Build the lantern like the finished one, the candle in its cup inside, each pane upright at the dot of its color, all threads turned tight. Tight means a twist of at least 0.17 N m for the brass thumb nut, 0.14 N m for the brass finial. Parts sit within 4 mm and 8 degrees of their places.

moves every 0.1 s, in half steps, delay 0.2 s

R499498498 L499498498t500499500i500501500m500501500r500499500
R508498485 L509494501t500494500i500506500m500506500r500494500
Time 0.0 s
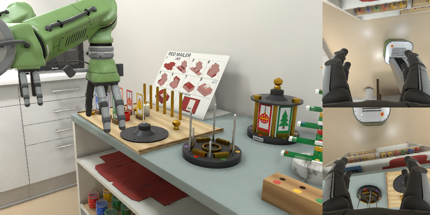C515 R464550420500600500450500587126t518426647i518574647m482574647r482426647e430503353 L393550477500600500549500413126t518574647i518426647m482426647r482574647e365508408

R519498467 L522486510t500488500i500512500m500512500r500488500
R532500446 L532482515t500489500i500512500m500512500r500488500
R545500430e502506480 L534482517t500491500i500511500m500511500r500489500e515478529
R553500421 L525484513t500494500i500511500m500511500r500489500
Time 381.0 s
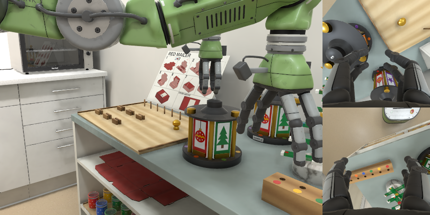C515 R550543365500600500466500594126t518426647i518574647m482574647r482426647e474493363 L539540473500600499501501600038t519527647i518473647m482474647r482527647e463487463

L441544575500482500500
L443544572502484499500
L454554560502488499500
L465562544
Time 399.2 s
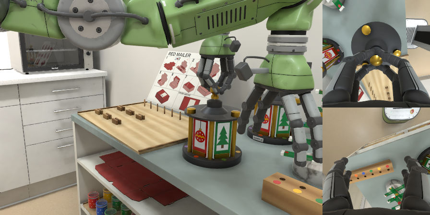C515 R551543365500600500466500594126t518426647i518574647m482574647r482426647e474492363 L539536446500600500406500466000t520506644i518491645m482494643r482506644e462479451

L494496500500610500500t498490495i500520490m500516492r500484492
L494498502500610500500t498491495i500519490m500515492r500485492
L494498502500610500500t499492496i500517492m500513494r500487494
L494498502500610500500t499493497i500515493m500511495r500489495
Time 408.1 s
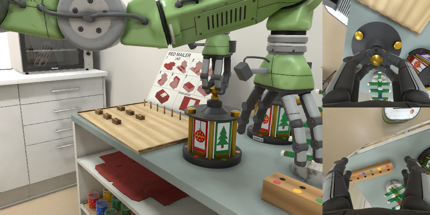C515 R551543365500600500466500594126t518426647i518574647m482574647r482426647e474493363 L539536445500600499562500579004t519509646i518490647m482493645r482508646e463491451

L495498504502610499500i500506498m500501500r500496499
L495498504500610500500t499496499i500507497m500503499r500495498
L497498503500610500500i500508497r500494498e504506501
L497498503500610500500i500507497
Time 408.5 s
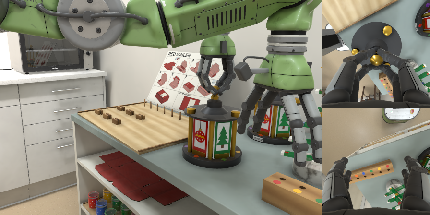C515 R550543365500600500466500594126t518426647i518574647m482574647r482426647e474493363 L539536445500600500600500508004t519510646i518490646m482493645r482508646e464494451

L497498503500610500500t499497499i500506498m500501500r500496499
L497498503500610500500t499498499i500504498m500499500r500497499
L497498503500586500500t499499499i500504499r500498499
L496498501500542500500i500503499m500498500r500499499
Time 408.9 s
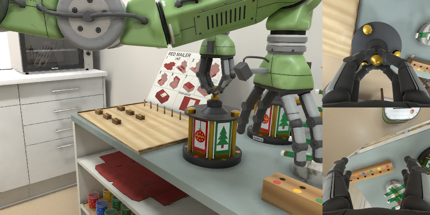C515 R550543365500600500466500594126t518426647i518574647m482574647r482426647e474492363 L539536446500600500573500432003t519509646i518490646m482493645r482508646e465496451

Lt499499500i500502499m500498501r500499500
Lt499498499i500504498m500500501r500498499
Lt499497499i500506498m500502500r500496499
L496498501499492498500t499498499i500504499m500501500r500497499
L496498501499482498500t499502499i500499499m500496500r500502499
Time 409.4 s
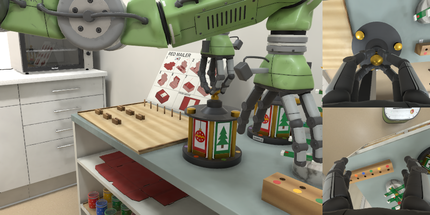C515 R550543365500600500466500594126t518426647i518574647m482574647r482426647e474492363 L539536446500600500551501414004t519510647i518490647m482491645r482509646e466498451

L496498501500458500500t499507500i500494500m500492501r500508500
L498498501500422500500t499508500i500492500m500491501r500510501
L498496501500400500500t499507501i500491501m500492501r500509501
L496498501500394500500i500495500m500496500
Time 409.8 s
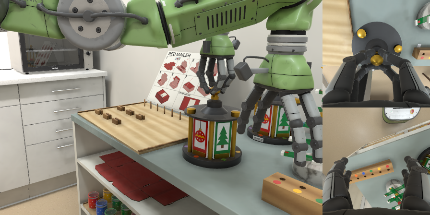C515 R550543365500600500466500594126t518426647i518574647m482574647r482426647e474493363 L539536446500600500564500423007t519512646i518489646m482489646r482510645e465497451

L496498501500392500500t500501500i500498500r500502500
L496498501500392500500
L498500501500392500500t500499500r500499500
L498498501500392500500
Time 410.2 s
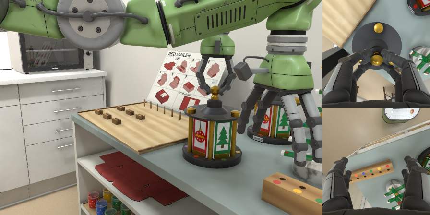C515 R550543365500600500466500594126t518426647i518574647m482574647r482426647e474492363 L539536446500600500600500491021t518519647i518481647m482482646r482519647e464493451

L496498501500392500500
L496498501500392500500e498488501
L498498501500392500500
L499498503500394500500
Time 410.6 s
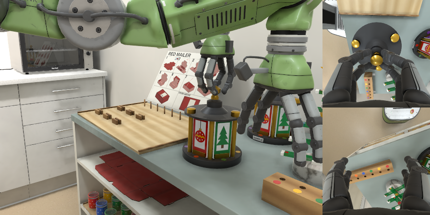C515 R550543365500600500466500594126t518426647i518574647m482574647r482426647e474492363 L539536446499600500575500566021t518518647i518481647m482482646r482518646e463489451

L496500501500392500500
L496498501500392500500
L496498501500392500500
L496498501502392499500
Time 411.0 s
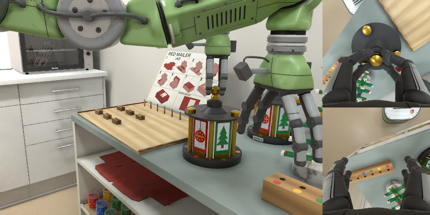C515 R550543365500600500466500594126t518426647i518574647m482574647r482426647e474492363 L539536446500600500503500600020t518518647i518481647m482482646r482518646e463485451

L496500501500392500500
L498498501500394500500e501488502
L498498501500394500500e503500501
L498498501500392500500e502504499
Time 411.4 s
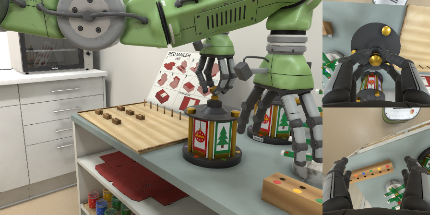C515 R550543365500600500466500594126t518426647i518574647m482574647r482426647e474492363 L539536446500600500430500571020t518518647i518481647m482482646r482518646e462480451

L496500501500392500500e500502500
L496498501500392500500e500498500
L496498501500392500500e502498499
L496498501500392500500
